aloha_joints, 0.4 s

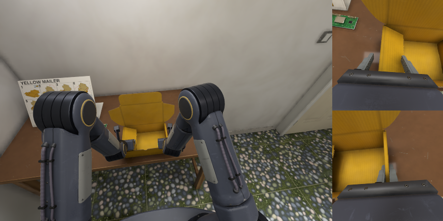R joints -29 58 -16 116 34 -32 -18, 524 -81 49, 67 0 -74, 0 -100 0, 9. L joints -25 51 -24 120 14 -28 -7, 526 148 69, 67 -1 -74, -1 -100 0, 79. Torso joints 569. Base. Camera 53 -11 766, 70 -10 -71, -13 -99 0
[-0.437, 0.895, -0.419, 2.098, 0.240, -0.496, -0.119, 0.72, -0.504, 1.010, -0.278, 2.022, 0.596, -0.559, -0.323, 0.08, 0.569, 0.000, 0.000, 0.000]

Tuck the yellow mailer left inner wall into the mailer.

[-0.360, 0.934, -0.394, 2.088, 0.179, -0.543, -0.104, 0.37, -0.501, 1.013, -0.278, 2.019, 0.593, -0.557, -0.323, 0.00, 0.569, 0.000, 0.000, 0.000]
